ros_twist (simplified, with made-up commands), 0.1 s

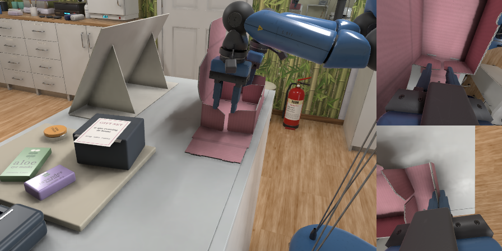R 506 -119 46, 17 2 -98, 0 -100 -2, 7. L 520 198 78, 6 0 -100, -100 3 -6, 38. Base. Camera 379 935 381, 28 -85 -44, -94 -33 3

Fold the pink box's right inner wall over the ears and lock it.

right_twist: {linear: {x: -0.005, y: 0.009, z: 0.050}, angular: {x: 0.00, y: 0.00, z: 0.00}}
right_gripper: {position: 0.000}
left_twist: {linear: {x: 0.000, y: 0.000, z: 0.000}, angular: {x: 0.00, y: 0.00, z: 0.00}}
left_gripper: {position: 0.039}
cmd_vel: {linear: {x: 0.000, y: 0.000}, angular: {z: 0.00}}
